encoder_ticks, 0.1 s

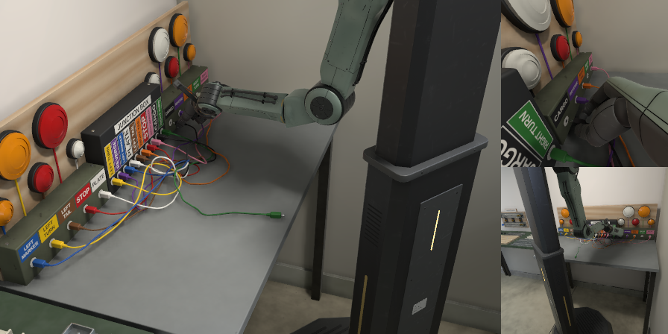R joints -28 6 79 -43 -49 114, 651 191 48, 52 39 -76, 59 -80 0, 1, tips 20 41 148, 23 69 150, 8 54 76, -13 52 67. Torso joints 827. Base. Camera -790 863 880, 71 -45 -54, -54 -84 -1
1733,2114,2944,1557,1493,3346,1,20,41,148,23,69,150,8,54,76,-13,52,67,827,0,0,2048

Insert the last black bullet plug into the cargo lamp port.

1733,2125,2929,1557,1500,3344,0,25,60,142,25,52,143,8,54,76,-13,52,68,827,0,0,2048
